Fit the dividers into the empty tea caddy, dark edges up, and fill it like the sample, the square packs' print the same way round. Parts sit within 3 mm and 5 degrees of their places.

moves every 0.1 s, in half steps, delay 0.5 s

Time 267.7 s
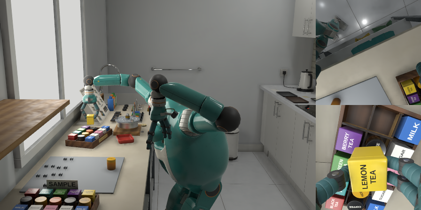C513 R389645793500600499600500505040t500471645i512528646m488528647e464587803 L501613577501600500449501414126t500575645i512426647m488426647e564583550

R500540500
R499520498
R502508499500500500500
hold
hold
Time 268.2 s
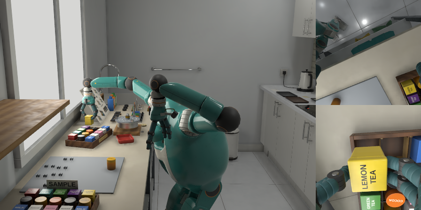C513 R384653809500600500597500475040t500471645i512528646m488528647e459591802 L501613577501600500449501414126t500575645i512426647m488426647e564583550

hold
R498506501
R499516503
R499530503
R498536501
R500534500
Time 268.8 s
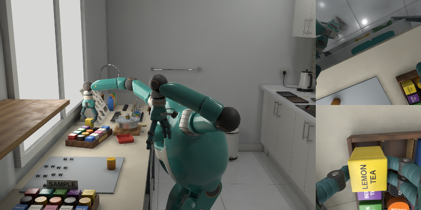C513 R385657809500600500597500475040t500471645i512528646m488528647e459592802 L501613577501600500449501414126t500575645i512426647m488426647e564583550

R500526500
R501518502
R500512500
hold
hold
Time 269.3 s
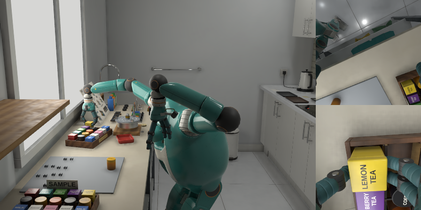C513 R384663809500600500597500475040t500471645i512528646m488528647e458594802 L501613577501600500449501414126t500575645i512426647m488426647e564583550

Rt500507499i500495499m500495499
Rt500501500i500500501m500500501
Rt500498500i500502500m500502500
Rt500497500i500503500m500503500
Rt500496500i500504500m500504500
Ri500503500m500503500
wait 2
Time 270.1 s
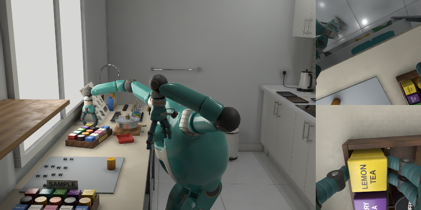C513 R384666809500600500597500475042t500470646i512529647m488529647e458595802 L501613577501600500449501414126t500575645i512426647m488426647e564583550

Rt500499500
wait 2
R500486500t500498500i500502500m500502500
R500468500
R502444499500498500500
R503434494500496500500
R511450468500482500500
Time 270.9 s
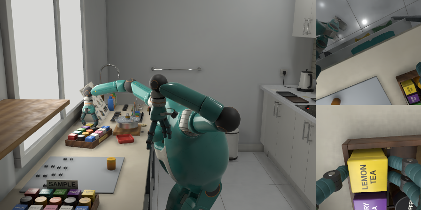C513 R384667809500600500597500475050t500466645i512533647m488533647e458595802 L501613577501600500449501414126t500575645i512426647m488426647e564583550

R522478439500468500500
R531492410500452500500
R541498391500442500500
R543500380500436500500
R543500380500434500500
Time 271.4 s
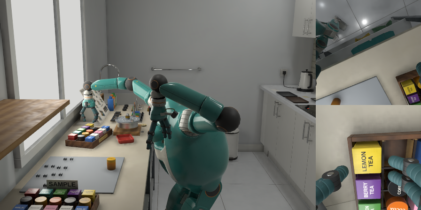C513 R385655808499600500597501477053t500464645i512535647m488535647e459592802 L501613577501600500449501414126t500575645i512426647m488426647e564583550

R542500378499436498500
R543500380499436498500
R544502377499434498500
R544502377499434498500
R542500378499436498500e453514474
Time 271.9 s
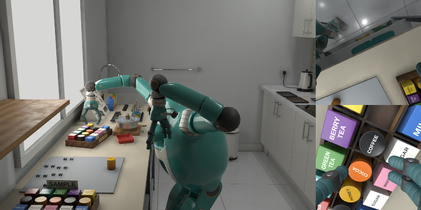C513 R395653781499600500596501527053t500464645i512535647m488535647e466587804 L501613577501600500449501414126t500575645i512426647m488426647e564583550

R542500378497436499500
R542500378498436501500
R543502380500436500500
R542500378499436498500
R542500378499436498500
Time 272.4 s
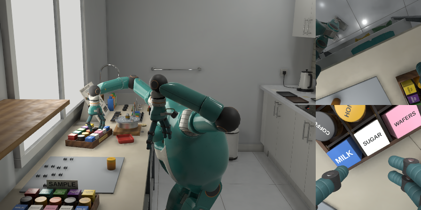C513 R406653752500600500568500573053t500464645i512535647m488535647e461589802 L501613577501600500449501414126t500575645i512426647m488426647e564583550

R542500378499436498500
R544500377499436498500e429522398
R544500377497438499500e438516390
R544500377497436499500e448516382
R545502379497436499500e457516375
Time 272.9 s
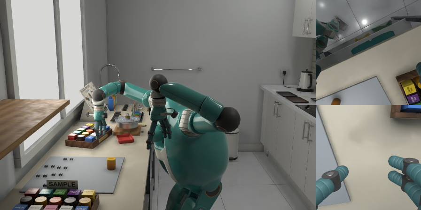C513 R419653716500600500509500600053t500464645i512535647m488535647e443595789 L501613577501600500449501414126t500575645i512426647m488426647e564583550

R542500378498436501500
R541504384500438500500
R540504394499444498500
R528510426497462499500
R515514459498478501500
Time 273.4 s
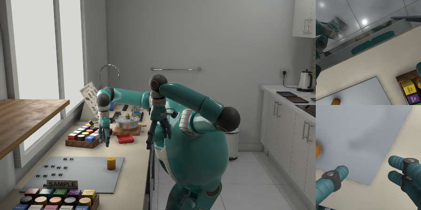C513 R431653683500600500451500587053t500464645i512535647m488535647e425601761 L501613577501600500449501414126t500575645i512426647m488426647e564583550

R507512484498490501500
hold
hold
hold
R499516498499502498500
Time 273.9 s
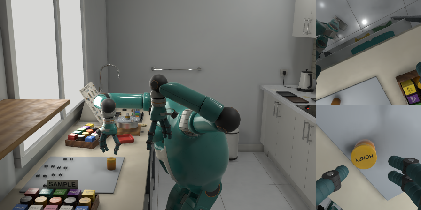C513 R441655657500600500417500556054t500464645i512535647m488535647e421604730 L501613577501600500449501414126t500575645i512426647m488426647e564583550

R499530498
R500536500502502499500
R500532500
R500524500
R500514500
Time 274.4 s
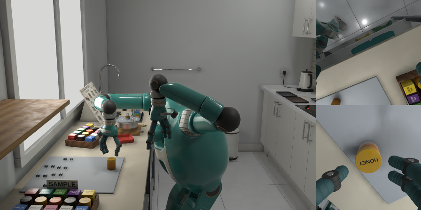C513 R441656656500600500415500553054t500464645i512535647m488535647e421605728 L501613577501600500449501414126t500575645i512426647m488426647e564583550

R500506500
hold
hold
Rt500504500i500496500m500495500
Rt500505500i500495500
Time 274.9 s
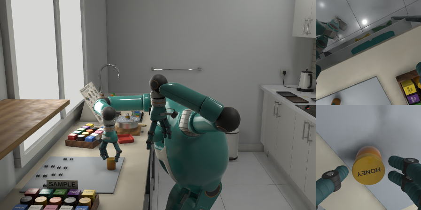C513 R441664656500600500416500554054t500464645i512535647m488535647e421610728 L501613577501600500449501414126t500575645i512426647m488426647e564583550

Rt500505500i500495500m500494500
Rt500505500i500494500m500494500
Rt500505500i500494500m500494500
Rt500505500i500494500m500494500
Rt500499500i500494500m500499500
Rt500503499i500498499m500497499
Rt500509498i500494498m500492498
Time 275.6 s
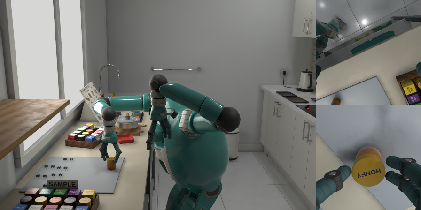C513 R441665656500600500416500554047t500467645i512532647m488531647e421610728 L501613577501600500449501414126t500575645i512426647m488426647e564583550

Rt500516496i500491497m500489497
R500498500t500518495i500489497m500487496
R500486500i500488497
R500468500m500486496
R500440500
R500420500
R499416503500502500500
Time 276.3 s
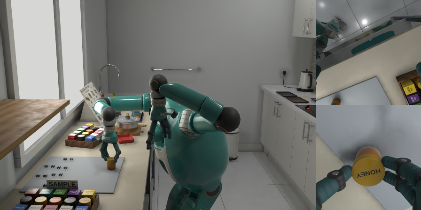C513 R441665656500600500416500554037t500471646i512525647m488526647e421610728 L501613577501600500449501414126t500575645i512426647m488426647e564583550

R498430513500504500500
R490458543500514500500
R479484575500524500500
R470498603500534500500e507492612
R467500619500540500500e519490628
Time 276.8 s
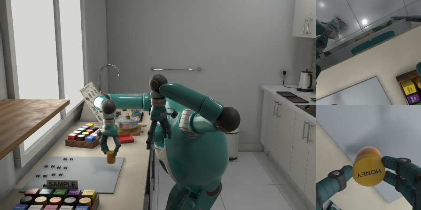C513 R441653656500600500416500554036t500472645i512525647m488526647e421604728 L501613577501600500449501414126t500575645i512426647m488426647e564583550

R466500624502542499500e531490632
R466500624502542499500
R466500624502542499500
R466498624503542501500
R466498624501542502500
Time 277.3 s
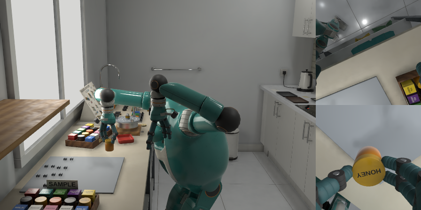C513 R438643667500600500424500565036t500472645i512525647m488526647e422598743 L501613577501600501449501414126t500575645i512426647m488426647e564583550

R467498623500542500500
R467498623502542499500
R466500624503542501500
R466500624501542502500
R466498624500542500500
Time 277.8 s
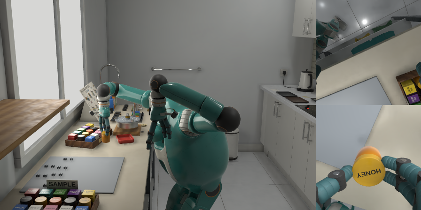C513 R427643704500600499458501591036t500472645i512525647m488526647e434595778 L501613577501600501449501414126t500575645i512426647m488426647e564583550

R466498624502542499500
R465498622502542499500
R465500622500542500500
R466498624501544502500
R467498623501542502500e526494508
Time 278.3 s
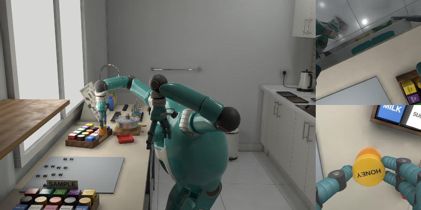C513 R418643737500600499497501600036t500472645i512525647m488526647e458588800 L501613577501600501449501414126t500575645i512426647m488426647e564583550

R467498623500542500500
R465500622500542500500
R468504616502540499500
R474510591503532501500
R482520564503522501500
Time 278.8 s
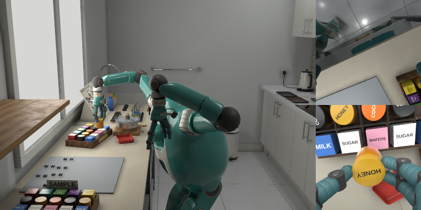C513 R408643770500600499536501593036t500472645i512525647m488526647e474581806 L501613577501600500449501414126t500575645i512426647m488426647e564583550

R490538534503512501500
R495554512
R499546498
R501530497
hold
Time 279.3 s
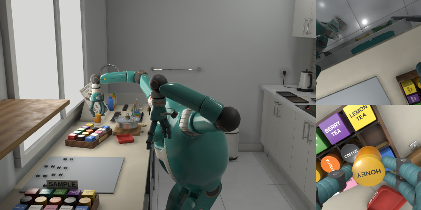C513 R400644801500600499567501575036t500472645i512525647m488526647e474582806 L501613577501600500449501414126t500575645i512426647m488426647e564583550

R500504500
R500500500
hold
hold
R500506500
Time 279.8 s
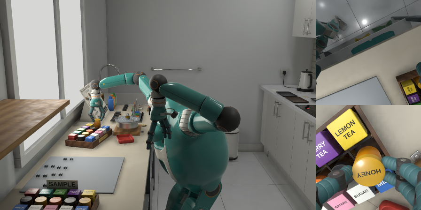C513 R398655805500600500570500571036t500472645i512525647m488526647e472584806 L501613577501600500449501414126t500575645i512426647m488426647e564583550

R500518500500498500500
R500532500
R499538498
R499534498
R500526500
R500518500
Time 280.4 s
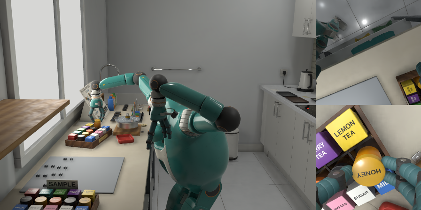C513 R398656805500600500570500571036t500472645i512525647m488526647e472584806 L501613577501600500449501414126t500575645i512426647m488426647e564583550

R500512500
hold
hold
hold
Rt500508498i500494499m500493499
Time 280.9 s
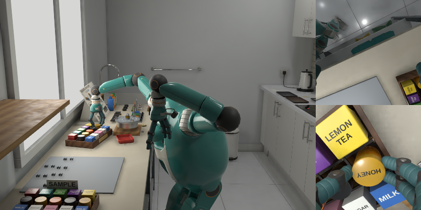C513 R398664805500600500570500572036t500472645i512525647m488526647e470586806 L501613577501600500449501414126t500575645i512426647m488426647e564583550

Rt500499500i500499500m500499500
Rt500498500i500501500m500501500
Rt500497500i500503500m500503500
Rt500497500i500504500m500504500
hold
Rt500499500i500503500
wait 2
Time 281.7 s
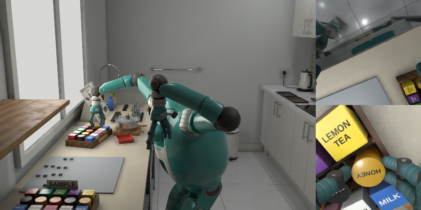C513 R398665805500600500570500572040t500470645i512526647m488527647e470586806 L501613577501600500449501414126t500575645i512426647m488426647e564583550

hold
R500484500
R502466499
R503446498
R508434491
R522436466
R538448441
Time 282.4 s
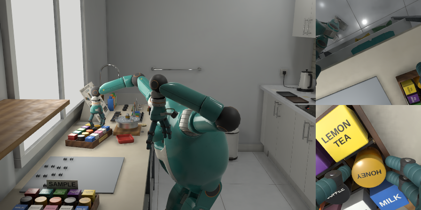C513 R398665805500600500570500572046t500468645i512531647m488531647e470586806 L501613577501600500449501414126t500575645i512426647m488426647e564583550

R552448419
R561444407e544480504
R567440401e541486504
R565442402
R563444406499500498500
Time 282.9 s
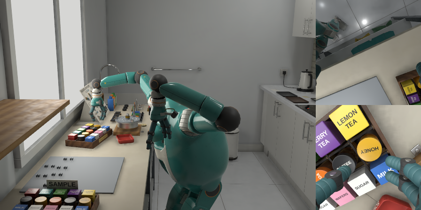C513 R402651800500600500570500572046t500468645i512531647m488531647e474582806 L501613577501600500449501414126t500575645i512426647m488426647e564583550

R558448413
R543462438499500498500
R524478465
R509492483499500498500
hold
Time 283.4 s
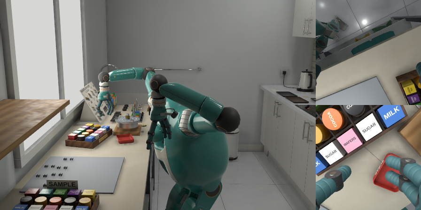C513 R418636775499600500570501571046t500468645i512531647m488531647e486576807 L501613577501600500449501414126t500575645i512426647m488426647e564583550

hold
hold
hold
hold
hold
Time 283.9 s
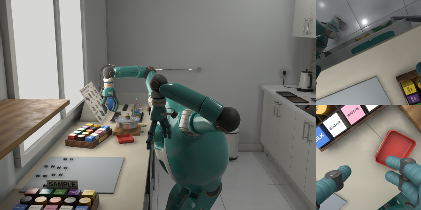C513 R426628764499600500570500571046t500468645i512531647m488531647e487575807 L501613577501600500449501414126t500575645i512426647m488426647e564583550

hold
hold
hold
hold
hold
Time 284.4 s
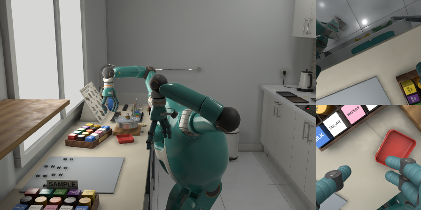C513 R426629764500600500570500571046t500468645i512531647m488531647e487575807 L501613577501600500449501414126t500575645i512426647m488426647e564583550

hold
hold
hold
hold
hold
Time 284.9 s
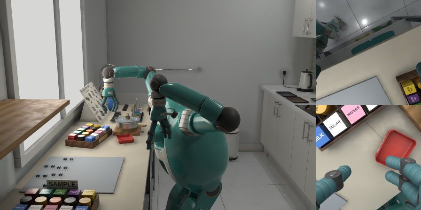C513 R426629764500600500570500571046t500468645i512531647m488531647e487575807 L501613577501600500449501414126t500575645i512426647m488426647e564583550

done
